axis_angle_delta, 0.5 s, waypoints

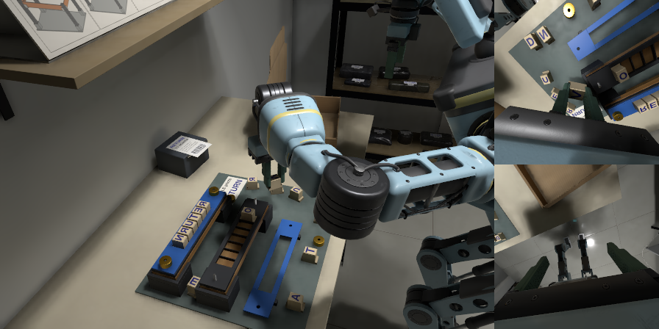R 348 -111 275, 0 0 -100, 0 -100 0, 110. L 506 310 121, 1 0 -100, 60 80 1, 26. Base. Camera 174 972 694, 43 -69 -58, -87 -49 -4

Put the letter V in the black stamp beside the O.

right position: 0.0 0.0 0.0
left position: 0.9 5.7 0.6; rotation: 0.00 0.00 1.00 66.5; gripper: 2.2
base: 0.0 0.0 0.0
